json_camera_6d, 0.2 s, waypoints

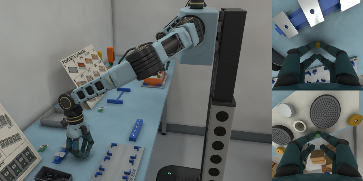R 192 -155 1699, 12 95 30, 62 -31 73, 14, tips 18 -14 131, 19 16 131, -19 15 131, -19 -15 131. L -206 241 926, 12 95 30, 62 -30 73, 10, tips 18 13 131, 19 -13 131, -19 -7 130, -19 5 130. Base. Camera 597, -1 -92 -39
{"right": {"position": [0.192, -0.155, 1.699], "rotation": [-0.779, -0.099, 0.619, 0.616, -0.307, 0.726], "gripper": 0.014, "thumb": [0.018, -0.014, 0.131], "index": [0.019, 0.016, 0.131], "middle": [-0.019, 0.015, 0.131], "ring": [-0.019, -0.015, 0.131]}, "left": {"position": [-0.206, 0.241, 0.926], "rotation": [-0.780, -0.098, 0.619, 0.615, -0.304, 0.727], "gripper": 0.010, "thumb": [0.018, 0.013, 0.131], "index": [0.019, -0.013, 0.131], "middle": [-0.019, -0.007, 0.130], "ring": [-0.019, 0.005, 0.130]}, "base": [0.000, 0.000, 0.000]}

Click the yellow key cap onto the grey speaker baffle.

{"right": {"position": [0.192, -0.156, 1.698], "rotation": [-0.779, -0.100, 0.619, 0.616, -0.307, 0.725], "gripper": 0.011, "thumb": [0.018, -0.014, 0.130], "index": [0.019, 0.014, 0.131], "middle": [-0.019, 0.013, 0.131], "ring": [-0.019, -0.014, 0.130]}, "left": {"position": [-0.206, 0.242, 0.926], "rotation": [-0.779, -0.098, 0.619, 0.615, -0.304, 0.727], "gripper": 0.000, "thumb": [0.018, 0.007, 0.128], "index": [0.019, -0.003, 0.127], "middle": [-0.019, 0.001, 0.127], "ring": [-0.019, -0.003, 0.126]}, "base": [0.000, 0.000, 0.000]}
